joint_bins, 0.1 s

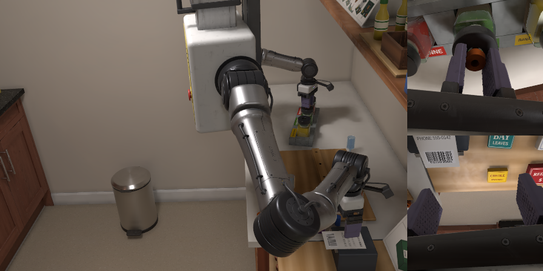R joints -4 72 -26 136 56 -84 51, 280 -350 1067, 0 0 -100, 0 -100 0, 94. L joints 24 64 -41 81 68 -73 -34, 444 540 982, 0 0 -100, -69 -73 0, 23. Torso joints 643. Base. Camera -105 -1217 1861, 3 87 -49, 99 -8 -8

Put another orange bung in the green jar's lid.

128 128 128 128 128 128 128 255 128 127 128 126 128 129 127 58 128 128 128 128
